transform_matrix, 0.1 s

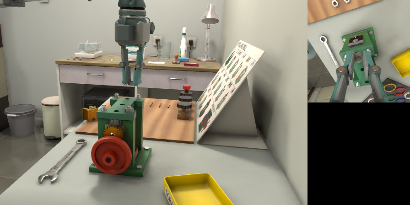R 786 111 194, 0 -1 -100, 97 -25 0, 16. Base. Camera 931 -569 336, -13 95 -28, 99 14 3
matrix: 0.247 0.969 -0.001 0.786 0.969 -0.247 -0.006 0.111 -0.006 0.001 -1.000 0.194; gripper: 0.016
base: 0.000 0.000 0.000

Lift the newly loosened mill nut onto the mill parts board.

matrix: 0.723 0.691 -0.001 0.799 0.691 -0.723 0.003 0.155 0.002 -0.003 -1.000 0.169; gripper: 0.000
